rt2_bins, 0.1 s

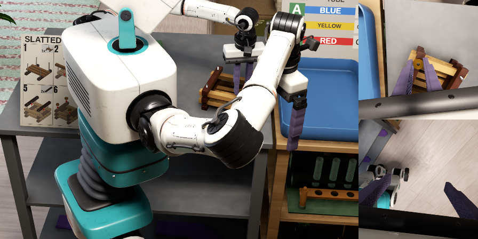R 293 -329 1186, 0 0 -100, 0 -100 0, 128. L 526 168 919, 0 0 -100, -95 32 0, 23. Base. Camera -392 -1202 2033, 36 71 -60, 89 -45 0

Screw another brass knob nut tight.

0 128 128 128 128 128 128 0 128 128 127 128 128 88 255 128 128 128
